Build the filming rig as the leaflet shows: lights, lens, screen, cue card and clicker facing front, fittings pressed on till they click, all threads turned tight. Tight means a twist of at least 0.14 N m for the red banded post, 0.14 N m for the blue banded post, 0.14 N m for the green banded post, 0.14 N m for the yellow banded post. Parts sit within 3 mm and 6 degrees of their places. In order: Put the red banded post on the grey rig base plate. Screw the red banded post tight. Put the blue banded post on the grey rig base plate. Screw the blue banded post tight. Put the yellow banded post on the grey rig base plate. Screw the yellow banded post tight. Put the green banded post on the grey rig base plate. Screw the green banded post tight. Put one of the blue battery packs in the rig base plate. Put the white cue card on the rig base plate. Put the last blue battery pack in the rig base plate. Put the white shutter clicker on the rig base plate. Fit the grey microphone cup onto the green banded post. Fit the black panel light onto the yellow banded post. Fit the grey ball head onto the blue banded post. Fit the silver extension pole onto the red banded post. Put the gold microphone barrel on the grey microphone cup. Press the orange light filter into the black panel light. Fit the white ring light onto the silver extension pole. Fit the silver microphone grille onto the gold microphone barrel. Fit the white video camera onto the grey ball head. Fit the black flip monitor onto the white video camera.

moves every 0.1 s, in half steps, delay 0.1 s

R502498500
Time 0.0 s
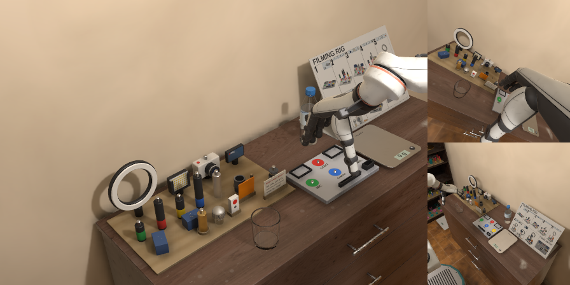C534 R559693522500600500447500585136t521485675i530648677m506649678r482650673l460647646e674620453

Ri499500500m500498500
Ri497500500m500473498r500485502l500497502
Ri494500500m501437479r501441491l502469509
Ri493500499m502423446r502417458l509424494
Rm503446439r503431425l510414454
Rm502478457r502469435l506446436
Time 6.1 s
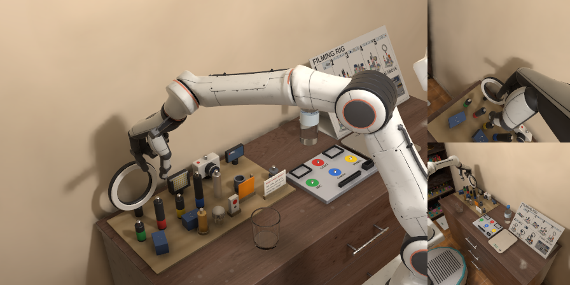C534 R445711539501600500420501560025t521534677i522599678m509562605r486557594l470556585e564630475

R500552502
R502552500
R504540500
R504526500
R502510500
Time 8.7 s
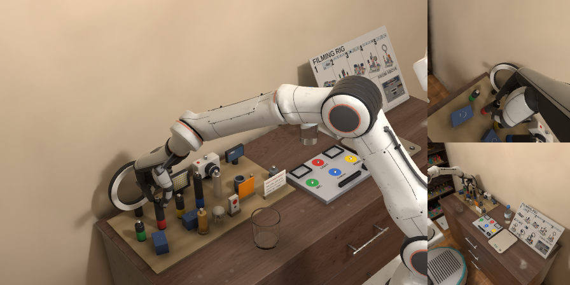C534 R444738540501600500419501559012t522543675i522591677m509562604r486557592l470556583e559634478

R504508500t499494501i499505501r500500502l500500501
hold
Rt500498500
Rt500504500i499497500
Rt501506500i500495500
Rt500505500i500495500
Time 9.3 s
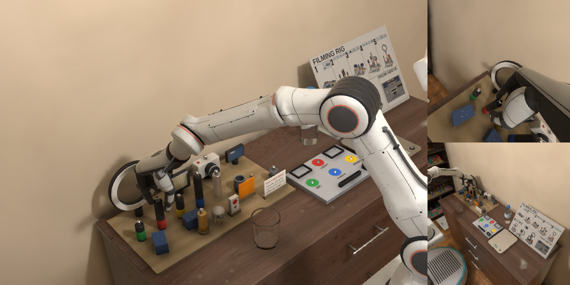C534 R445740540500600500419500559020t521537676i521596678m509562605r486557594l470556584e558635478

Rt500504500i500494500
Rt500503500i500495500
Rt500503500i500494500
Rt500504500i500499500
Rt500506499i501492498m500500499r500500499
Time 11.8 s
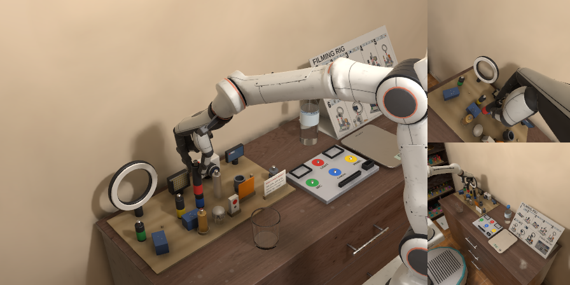C534 R476714548499600499423500564009t521545676i522586678m510564589r486560580l469560572e583623469

R595496561500506498500
R595498561500506498500
R595498561502506498500
R595500559502506498500
R593500559502506498500
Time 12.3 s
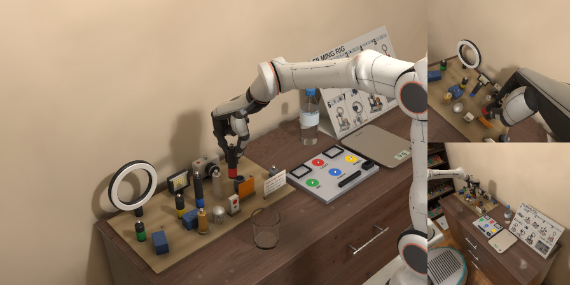C534 R501713563499600499427500568009t521545676i522586678m510564589r486560580l469560572e591621468

R593502561500506498500
R593504561500506498500
R593506559502506498500
R593508557502506498500
R591510557502506498500
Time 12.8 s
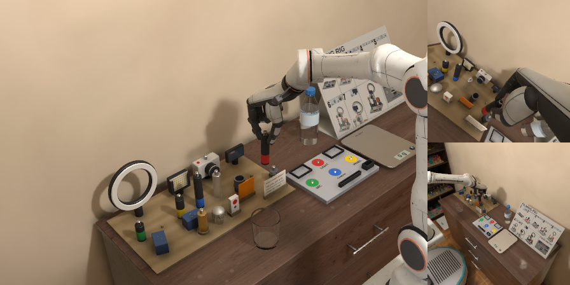C534 R526715579499600499430500572009t521545676i522586678m510564589r486560580l469560572e595621469

R591514559502506498500
R591516555502506498500
R592518553502506498500t503521493r500501499
R593522555502508498500
R589528555
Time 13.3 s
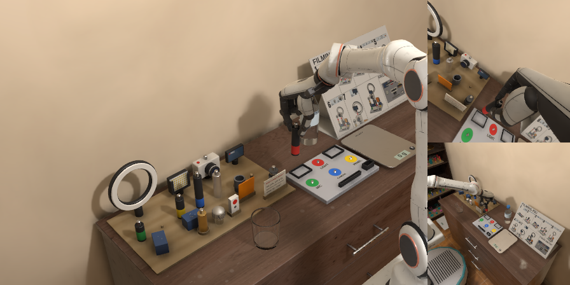C534 R551719594499600500434500576008t521545676i522586678m510564589r486561579l469560572e597622476

R584534551500506500500
R567544539
R544548525502504498500
R521540510
R506526502
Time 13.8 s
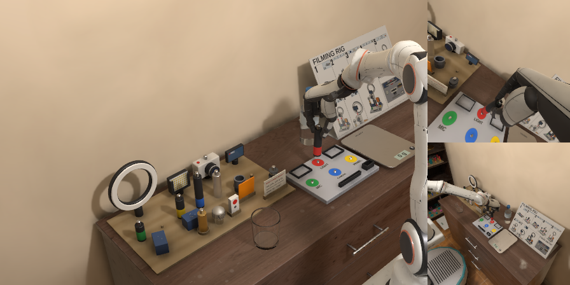C534 R569731605499600499438500578008t521546676i522586678m510564589r486561579l469560572e600626487

R500512496
hold
hold
hold
hold
R498498498
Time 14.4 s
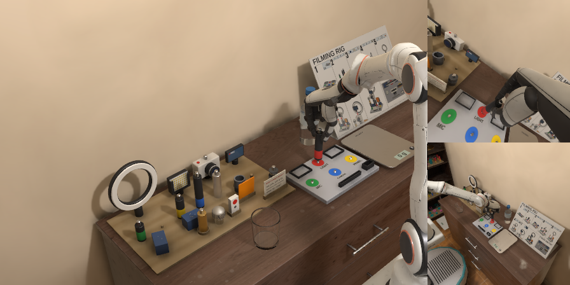C534 R569733605500600500438500578008t521546676i522586678m510564589r486561579l469560572e600626488

hold
R498498496
hold
R500498498
hold
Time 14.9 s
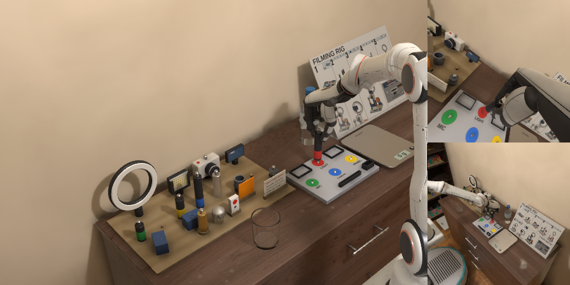C534 R568733605500600500438500578008t521546676i522586678m510564589r486561579l469560572e600626488

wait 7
R502502496
R504508496
hold
R502502498
hold
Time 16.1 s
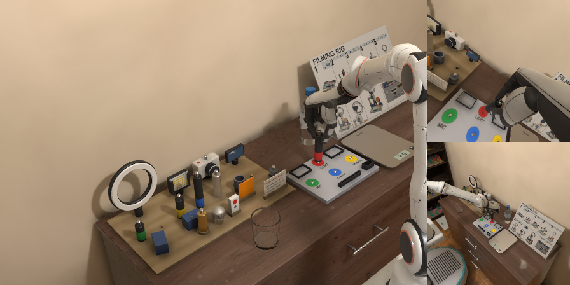C534 R569735605500600500438500578008t521546676i522586678m510564589r486561579l469560572e600626489

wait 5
R500500498
R500504498
R500508498
R500508498
R500506498t504521494
R502498498
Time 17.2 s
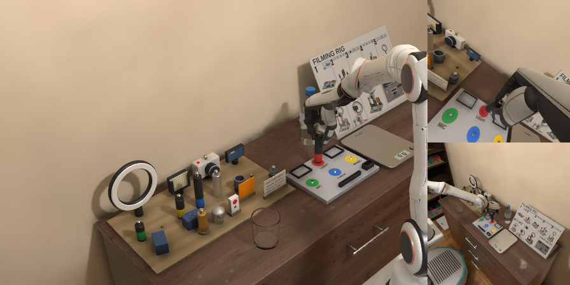C534 R569736605500600500438500578008t522545676i522586678m510564589r486561579l469560572e600626489

hold
hold
R500498498
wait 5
Rt500503499i500497499m500500502r500499501l500500501
Rt500496500i500504500m500500503r500499503l500499502
Rt498496500i502504500m500499504r500499504l501499503
Rt493498500i508502500m500499504l501499503
Rt486503500i513497500r500500503
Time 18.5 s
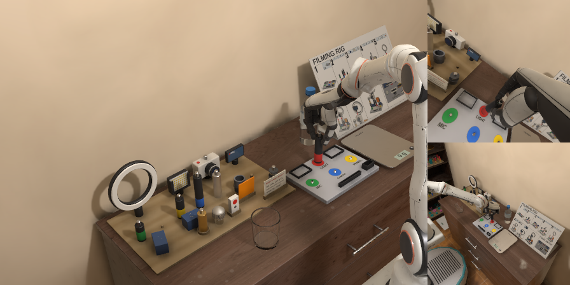C534 R569736605500600500438500578013t521542676i523589678m510564592r486560582l468559574e600626489

Rt484507500i515493500m500500502l500500502
Rt489509500i510492500m500500502r500500502
Rt497509499i503492499l501500502
Rt504509499i496491498m500500502r500499501
Rt507509499i494491498r500499501
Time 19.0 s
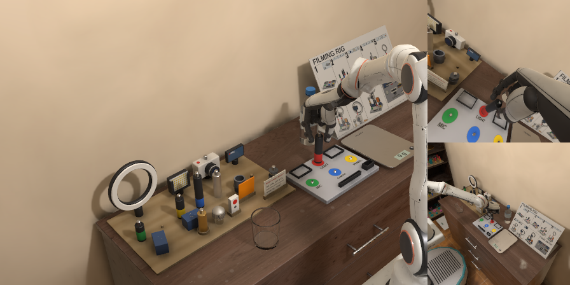C534 R569736605500600500438500578001t504550676i540581678m510563596r486560586l469558577e600626489

Rt508506500i495494499
Rt508505500m500500501r500500501
Rt510504499i496495497
Rt511504499i495495497l500500501
Rt512505498i493495497
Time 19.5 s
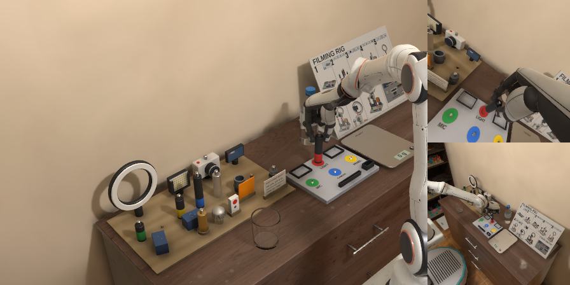C534 R569736605500600500438500578000t507550677i536581679m510563598r486559587l469558578e600626489

Rt512506498i492495497
Rt512507498i493493497
Rt511508497i495492497m500500501
Ri497491498r500500501
Rt504500500i497501500
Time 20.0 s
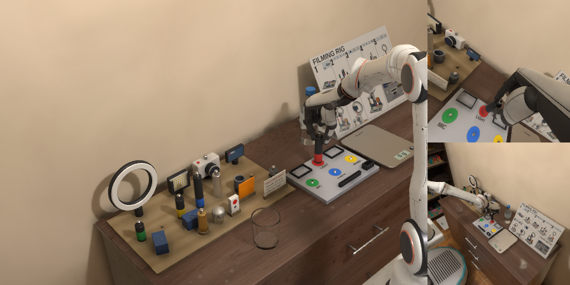C534 R569736605500600500438500578008t518545677i525586678m510563598r486559587l469558579e600626489

Rt503497500i499504500
Rt501497500
Rt496498500i505502500
Rt488501500i511499500
Rt484506500i515494500
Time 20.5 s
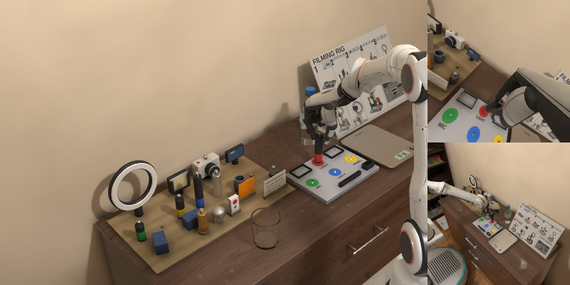C534 R569736605500600500438500578014t521541677i523590678m510563599r486559588l469558579e600626489

Rt486509500i513492500
Rt494509499i506492499
Rt502509499i499492498
Rt507509499i495491498
Rt508506500i495493499
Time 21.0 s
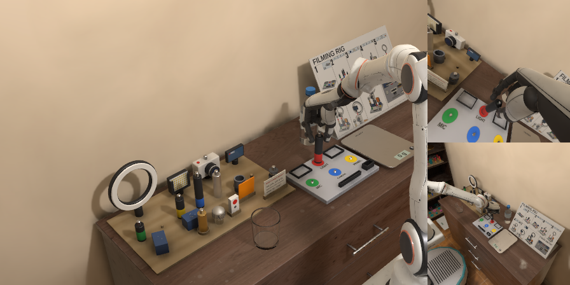C534 R569736605500600500438500578000t504551676i539580678m510563599r486559588l469558579e600626489

Rt508505500i496494499
R502500498t509505499i496495498
Rt510505498i495495497
Rt511504498i493496497
Rt512505498i492495497
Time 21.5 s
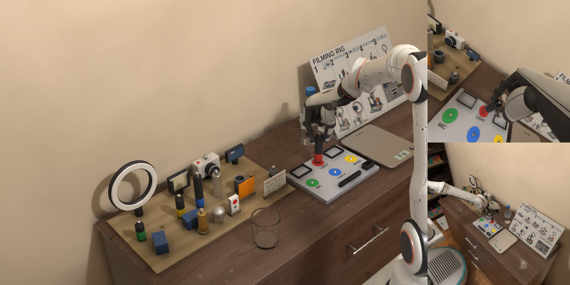C534 R569736605500600500438500578001t508550676i535582679m510563599r486559588l469558579e600626489

Rt512506498i492494497
Rt511508498i494492497
Rt509509498i496492498
Rt505500500i497500500
Rt503498500i499502500
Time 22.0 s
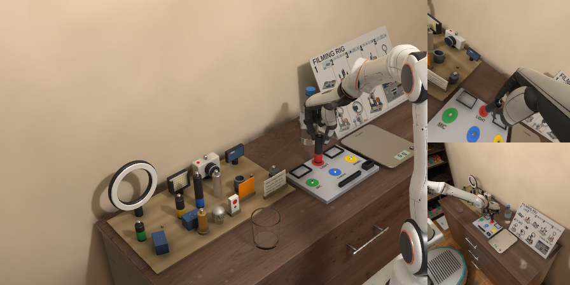C534 R569736605500600500438500578009t519545677i523587678m510563599r486559588l469558579e600626489

Rt502496499i500504499
Rt498497499i503503499
Rt491499500i508500500
Rt485504500i514496500
Rt484508500i514492500
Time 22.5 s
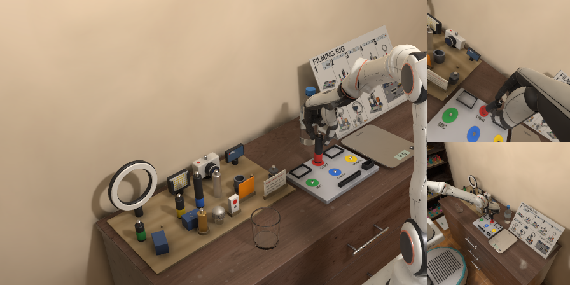C534 R569736605500600500438500578015t518541676i526591678m510563599r486559588l469558579e600626489

Rt491509500i509492500
Rt499509499i501492499
Rt506510499i496491498
Rt507509499i494491498
Rt508505500i496493499
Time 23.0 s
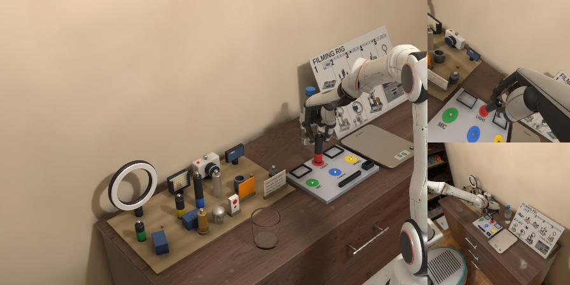C534 R569736605500600500438500578000t505552676i538580678m510563599r486559588l469558579e600626489

Ri496494498
Rt509504499i495495497
Rt511504499i494495497
Rt512504498i493495497
Rt512505498i493494497
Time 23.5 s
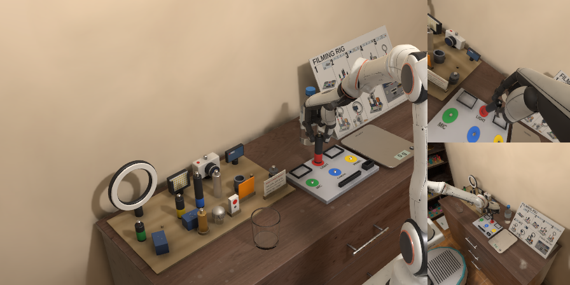C534 R569736605500600500438500578003t508549676i533583678m510563599r486559588l469558579e600626489

Rt512507498i493493497
Rt510508498i495492498
Rt508509498i497491498
Rt503499500i498501500
Rt502496499i499503499
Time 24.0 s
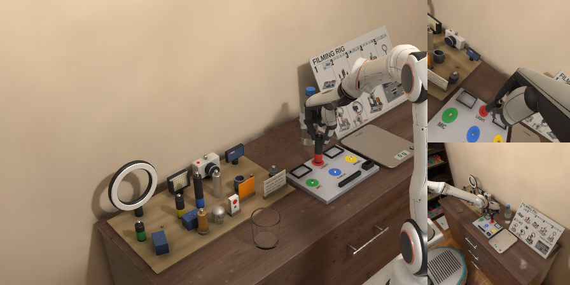C534 R569736605500600500438500578009t520545677i523587679m510563599r486559588l469558579e600626489

Rt500496499i501504499
Rt494498500i506502500
Rt487502500i512498500
Rt484507500i515493500
Rt488509500i511491500
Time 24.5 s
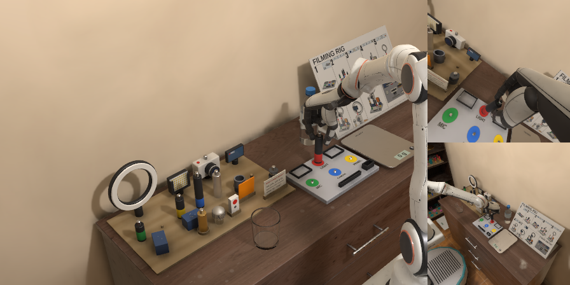C534 R569736605500600500438500578014t515542677i529590678m510563599r486559588l469558579e600626489

Rt496509500i504492500
Rt504509499i498491498
Rt507509499i495491498
Rt508506500
Rt508505500i496494498
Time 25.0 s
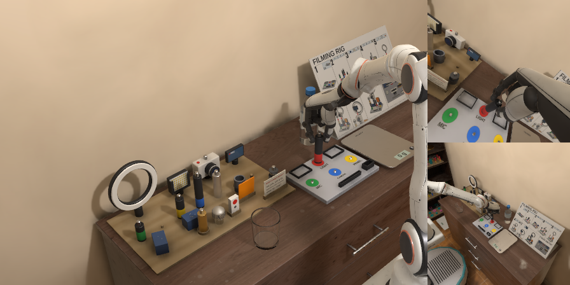C534 R569736605500600500438500578000t506552676i538580678m510563599r486559588l469558579e600626489

Rt508504499i495495497
Rt510504498i494495497
Rt511504498i493495497
Rt512505498i493494497
Rt512506498i493493497
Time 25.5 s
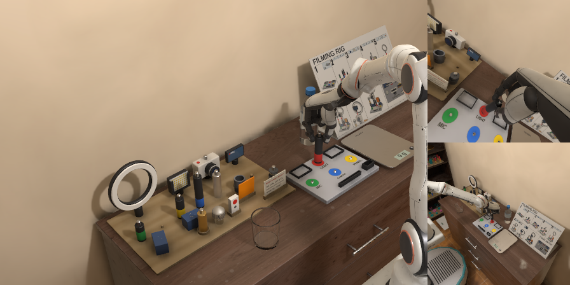C534 R569736605500600500438500578004t510548676i532584678m510563599r486559588l469558579e600626489

Rt511508498i494492498
Rt509509498
Rt504500500i497500500
Rt502497499i499503499
Rt501496499i499504499
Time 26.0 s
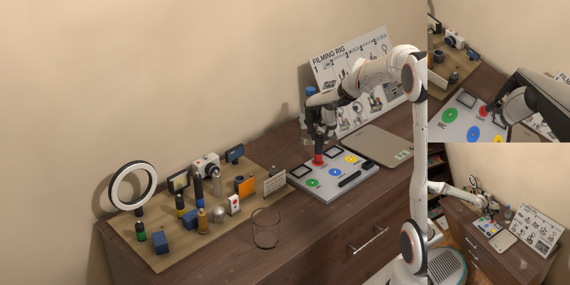C534 R569736605500600500438500578009t521545677i523587679m510563599r486559588l469558579e600626489

Rt497497499i503502499
Rt490500500i510499500
R500500498t485505500i515495500
Rt485509500i514492500
Rt492509500i507492500
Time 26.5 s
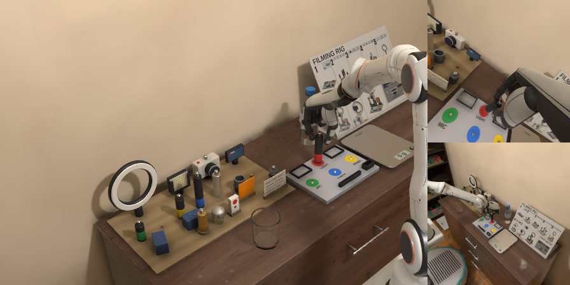C534 R569736605500600500438500578012t512542676i532588678m510563599r486559588l469558579e600626489

Rt500509500i500492499
Rt506509499i495491498
Rt508509499i495491498
Rt508505500i496494499
Rt509504500i496495498
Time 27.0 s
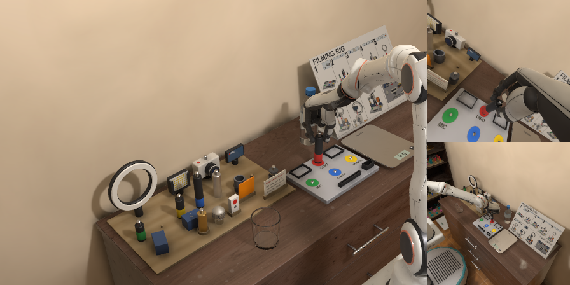C534 R569736605500600500438500578000t505552676i537580678m510563599r486559588l469558579e600626489

Rt510504499i495495497
Rt511504498i494495497
Rt512505498i493495497
Rt513506498i493494497
Rt512507498i493493497
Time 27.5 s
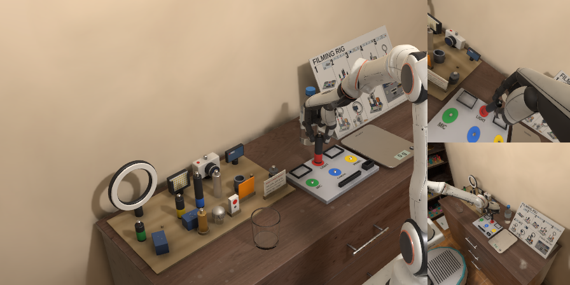C534 R569736605500600500438500578005t511547676i531584678m510563599r486559588l469558579e600626489

Rt510508498i495492498
hold
Rt503498500i498501500
Rt501496499i499504499
Rt499496499i501504499
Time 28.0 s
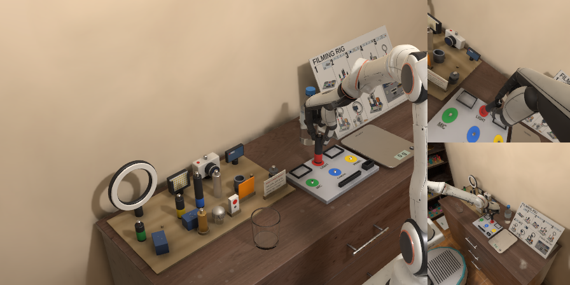C534 R569736605500600500438500578010t521544677i522587679m510563599r486559588l469558579e600626489

Rt493499500i508501500
Rt486503500i513497500
Rt484508500i515493500
Rt489509500i510492500
Rt498509500i503492500
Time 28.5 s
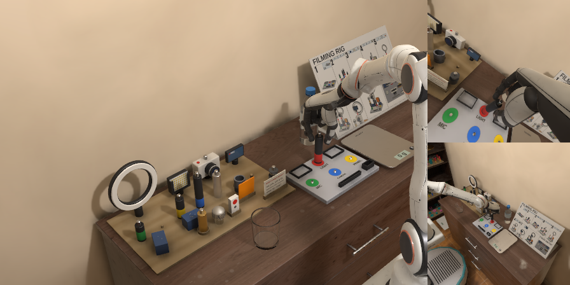C534 R569736605500600500438500578009t508544676i535587678m510563599r486559588l469558579e600626489

Rt505509499i497491498
Rt508509499i495490498
Rt508505500i496494498
Ri496494498
Rt509504499i495495497
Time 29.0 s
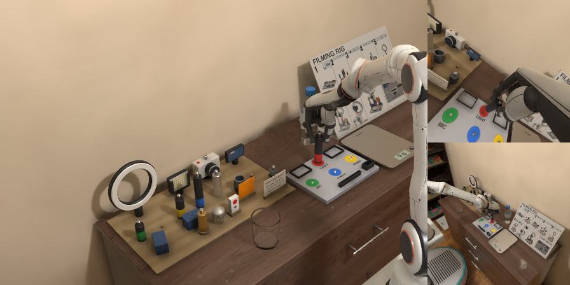C534 R569736605500600500438500578000t506552676i538580678m510563599r486559588l469558579e600626489

Rt510504499i494495498
Rt512504498i493495497
Rt512505498i492495497
Rt513507498i493493497
Rt511508497i494492497
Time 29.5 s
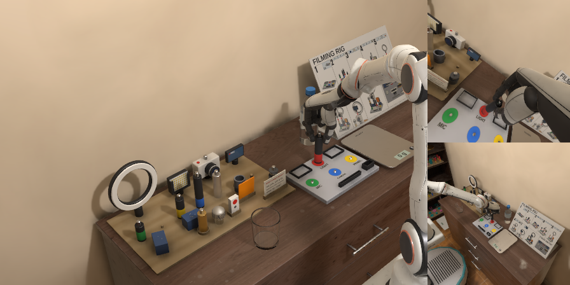C534 R569736605500600500438500578006t513546677i530585678m510563599r486559588l469558579e600626489

hold
Rt504499500i498500500
Rt502497500i499503500
Rt501496500i500504500
Rt496498500i505502500
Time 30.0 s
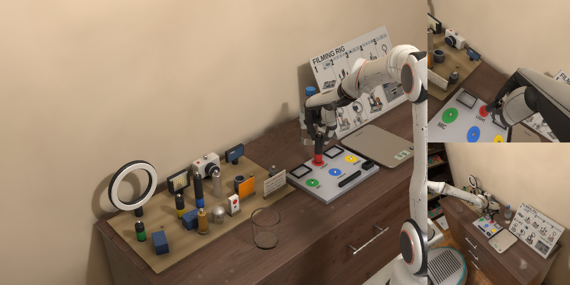C534 R569736605500600500438500578011t521543677i522588679m510563599r486559588l469558579e600626489

Rt488501500i511499500
Rt484506500i515494500
Rt486509500i513492500
Rt494509499i506492499
Rt502509499i498492498
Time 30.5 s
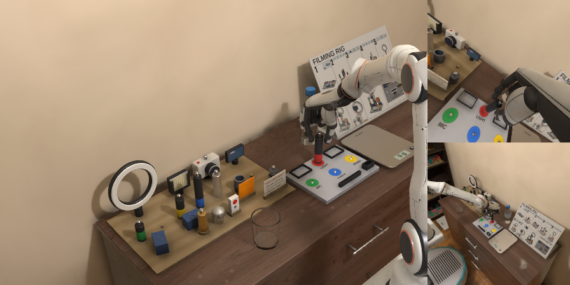C534 R569736605500600500438500578007t505546677i538585679m510563599r486559588l469558579e600626489

Rt507509499i495491498
Rt508506500i495493499
Rt508505500
Rt509505500i496495498
Rt510504499i495495497
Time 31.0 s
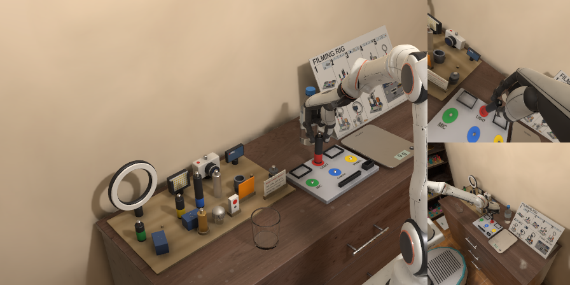C534 R569736605500600500438500578000t506551677i537580679m510563599r486559588l469558579e600626489

Rt511504498i493496497
Rt512505498i492495497
Rt513506498i493494497
Rt512508497i494492497
Rt510509497i496491497
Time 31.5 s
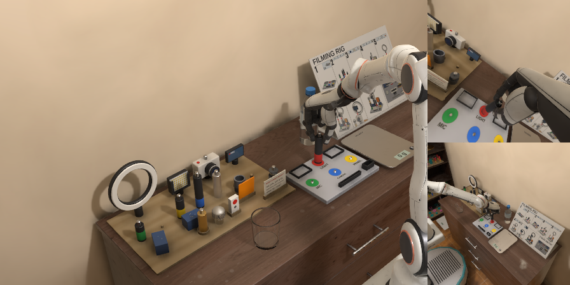C534 R569736605500600500438500578007t515546677i528586678m510563599r486559588l469558579e600626489

Rt504500500i496500500
Rt502498500i498502500
Rt501496500i499504500
Rt498497499i503503499
Rt491500500i509500500
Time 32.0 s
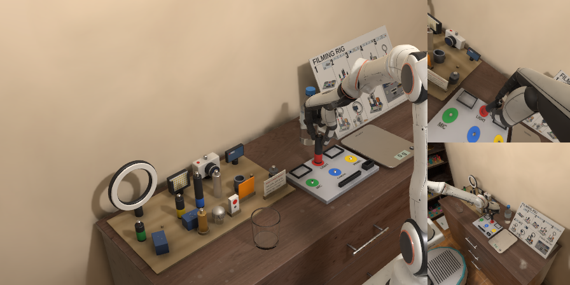C534 R569736605500600500438500578012t521543677i522589678m510563599r486559588l469558579e600626489

Rt485505500i514496500
Rt485508500i515492500
Rt491509500i509492500
Rt499509499i501492499
Rt506509499i496491498
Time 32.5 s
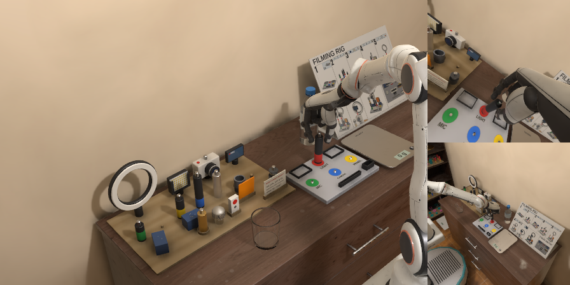C534 R569736605500600500438500578004t504548677i540583678m510563599r486559588l469558579e600626489

Rt508509499i495491498
Rt508505500i496494498
Rt508504500i495495498
Rt510504499i495495498
Rt511504499i494495498
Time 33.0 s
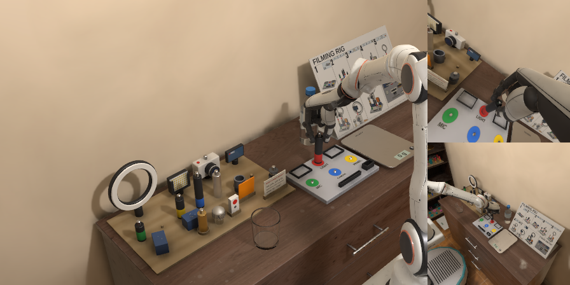C534 R569736605500600500438500578000t506551677i536581678m510563599r486559588l469558579e600626489

Rt512505498i494495497
Rt513506498i493494497
Rt512507498i493493497
Rt511508497i494492497
hold
